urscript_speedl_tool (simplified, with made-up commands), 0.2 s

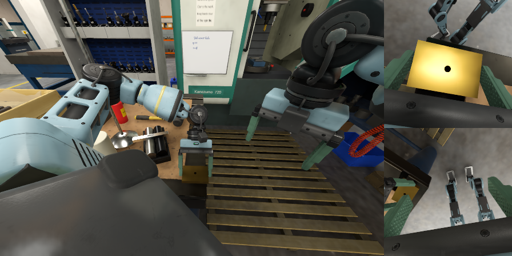R 191 218 199, 0 100 0, 73 0 -69, 110. L 12 419 262, -2 77 -64, -100 0 3, 94. Camera 1373, 0 63 78, 100 0 0

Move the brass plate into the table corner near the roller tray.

right: speedl(in_tool([0.000, 0.000, 0.000, 0.00, 0.00, 0.00]), a=5)
right: rq_move(0)
left: speedl(in_tool([0.003, -0.003, 0.010, -0.03, 0.03, 0.04]), a=5)
left: rq_move(60)
